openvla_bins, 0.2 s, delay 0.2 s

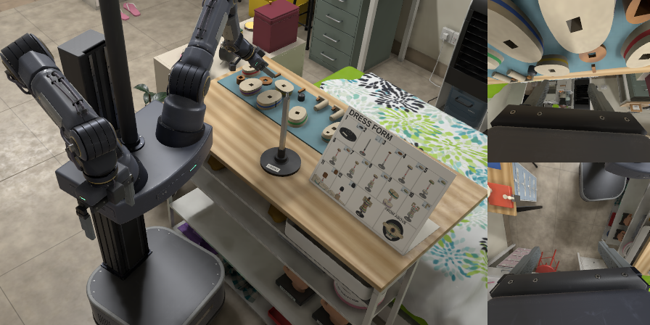R -293 118 1166, -3 73 68, 56 -55 62, 110. L 104 -388 2217, 65 39 65, -30 -65 70, 74. Base. Camera 1320, 3 -73 -68

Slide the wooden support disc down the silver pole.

128 128 128 128 128 128 255 125 126 134 128 109 113 172 128 128 128
